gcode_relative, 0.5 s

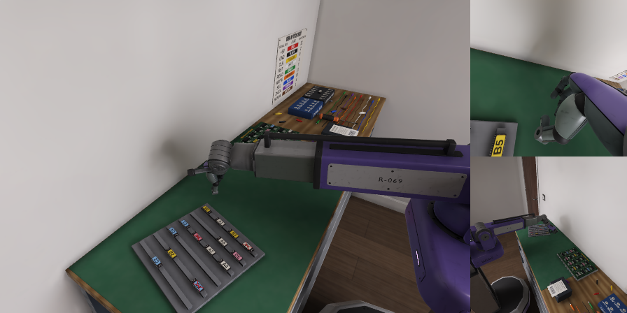R 725 -43 45, -2 -3 -100, 61 -79 0, 18, tips 17 22 104, 17 74 105, 7 36 86, -8 31 78, -18 32 70. Base. Camera 393 607 654, 30 -78 -55, -93 -37 2

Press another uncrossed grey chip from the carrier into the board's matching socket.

G91 G1 X9.0 Y128.9 Z-4.9 A-0.2 B0.8 C20.1 S18.3
